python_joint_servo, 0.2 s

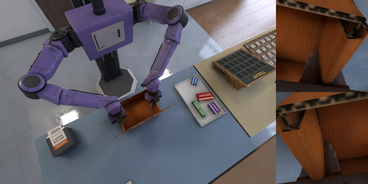R joints 104 44 61 104 -86 -71 87, 563 -189 19, 36 -3 -93, 5 100 -1, 13. L joints 117 13 45 94 -74 -50 89, 576 53 28, 40 -5 -92, 4 100 -4, 18. Torso joints 672. Base. Camera 703 -187 835, -30 23 -93, 53 85 4
right.servo_j([1.807, 0.767, 1.072, 1.808, -1.498, -1.243, 1.527])
right.gripper.move(0.013)
left.servo_j([2.045, 0.232, 0.786, 1.635, -1.289, -0.874, 1.552])
left.gripper.move(0.018)
torso.move(0.672)
base.move(0.000, 0.000, 0.000)

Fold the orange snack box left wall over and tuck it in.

right.servo_j([1.781, 0.762, 1.052, 1.803, -1.581, -1.212, 1.544])
right.gripper.move(0.006)
left.servo_j([2.020, 0.207, 0.774, 1.600, -1.281, -0.889, 1.545])
left.gripper.move(0.009)
torso.move(0.670)
